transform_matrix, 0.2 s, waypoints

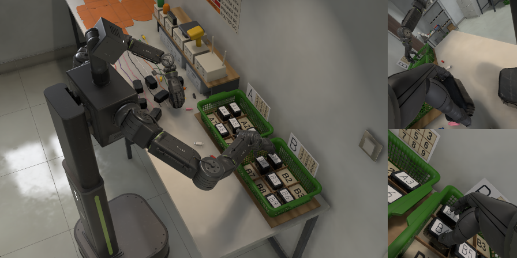R 579 -387 916, 7 6 -100, 99 -14 6, 52, tips 13 7 105, 17 71 105, 3 71 105, -11 71 102, -23 71 92. L 454 122 905, -3 -8 -100, 20 98 -9, 80, tips 13 11 103, 18 -82 105, 3 -82 105, -11 -81 102, -23 -76 91. Base. Camera -399 -1187 2370, 41 55 -73, 81 -59 1
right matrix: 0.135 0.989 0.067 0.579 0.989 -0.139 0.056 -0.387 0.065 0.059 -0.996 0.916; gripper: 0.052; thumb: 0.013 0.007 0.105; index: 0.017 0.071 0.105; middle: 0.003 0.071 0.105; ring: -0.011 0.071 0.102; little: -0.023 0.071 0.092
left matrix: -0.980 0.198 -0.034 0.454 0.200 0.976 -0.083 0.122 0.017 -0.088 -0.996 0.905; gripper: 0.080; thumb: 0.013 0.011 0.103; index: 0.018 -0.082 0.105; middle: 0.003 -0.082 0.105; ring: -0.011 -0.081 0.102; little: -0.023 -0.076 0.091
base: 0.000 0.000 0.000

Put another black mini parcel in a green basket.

right matrix: 0.084 0.982 0.167 0.565 0.966 -0.122 0.230 -0.335 0.246 0.142 -0.959 0.947; gripper: 0.055; thumb: 0.013 0.004 0.105; index: 0.017 0.075 0.105; middle: 0.003 0.074 0.105; ring: -0.011 0.074 0.102; little: -0.023 0.074 0.092
left matrix: -0.992 0.069 -0.108 0.458 0.098 0.954 -0.282 0.108 0.084 -0.290 -0.953 0.981; gripper: 0.064; thumb: 0.012 -0.011 0.107; index: 0.017 -0.071 0.106; middle: 0.003 -0.073 0.105; ring: -0.010 -0.078 0.102
